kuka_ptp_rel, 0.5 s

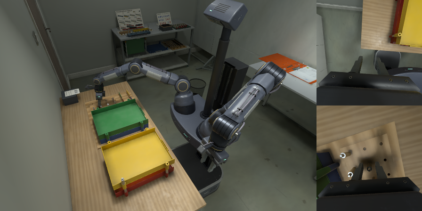R joints 27 60 -14 42 -1 58 -21, 610 -541 49, 17 -3 -98, -21 -98 0, 36. L joints 15 -14 -7 114 -19 66 -18, 302 380 281, 14 0 -99, -1 -100 0, 40. Torso joints 486. Base. Camera 680 663 977, -34 -68 -65, -90 44 0

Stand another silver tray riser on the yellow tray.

R: PTP_REL {A1 0.14, A2 0.41, A3 0.04, A4 -0.64, A5 0.04, A6 0.29, A7 -0.03}
R: GRIP(0.0)
